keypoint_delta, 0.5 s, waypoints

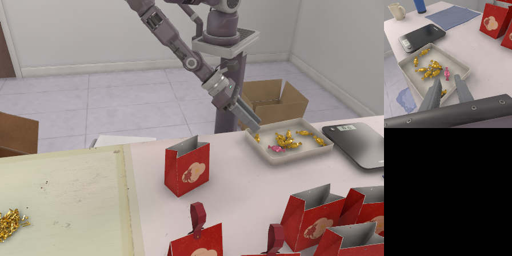R 200 494 783, 73 64 -22, -24 -6 -97, 31. Camera 581, 2 55 84, 100 -3 0

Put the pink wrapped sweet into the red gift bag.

R559554481495506513501507511
